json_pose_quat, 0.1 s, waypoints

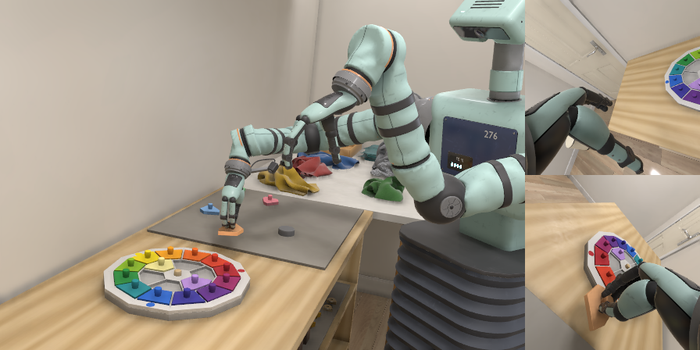R 516 -324 84, -2 -2 -100, 76 65 -2, 5, tips 13 30 105, 20 47 105, 5 48 106. L 575 52 326, 0 0 -100, -100 0 0, 81, tips 13 10 103, 18 -89 104, 3 -89 105. Base. Camera 1074 733 504, -50 -83 -24, -87 50 8
{"right": {"position": [0.516, -0.324, 0.084], "rotation": [0.004, -0.416, -0.909, 0.010], "gripper": 0.005, "thumb": [0.013, 0.030, 0.105], "index": [0.020, 0.047, 0.105], "middle": [0.005, 0.048, 0.106]}, "left": {"position": [0.575, 0.052, 0.326], "rotation": [0.000, -0.707, 0.707, 0.002], "gripper": 0.081, "thumb": [0.013, 0.010, 0.103], "index": [0.018, -0.089, 0.104], "middle": [0.003, -0.089, 0.105]}, "base": [0.000, 0.000, 0.000]}

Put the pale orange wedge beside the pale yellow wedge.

{"right": {"position": [0.591, -0.277, 0.083], "rotation": [0.002, -0.742, -0.670, 0.003], "gripper": 0.000, "thumb": [0.014, 0.046, 0.099], "index": [0.018, 0.041, 0.103], "middle": [0.005, 0.039, 0.102]}, "left": {"position": [0.575, 0.053, 0.326]}}
